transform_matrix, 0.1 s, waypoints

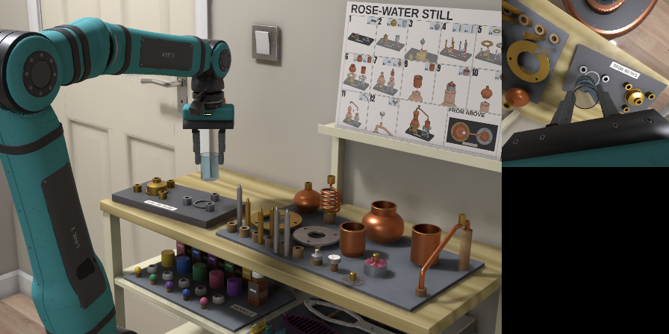R 427 159 138, 0 -1 -100, -79 62 0, 41. Camera -443 -1133 598, 58 76 -29, 80 -61 0
matrix: -0.615 -0.788 0.000 0.427 -0.788 0.615 -0.006 0.159 0.005 -0.003 -1.000 0.138; gripper: 0.041

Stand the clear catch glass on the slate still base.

matrix: -0.618 -0.786 0.003 0.425 -0.786 0.618 0.001 0.181 -0.003 -0.002 -1.000 0.090; gripper: 0.037
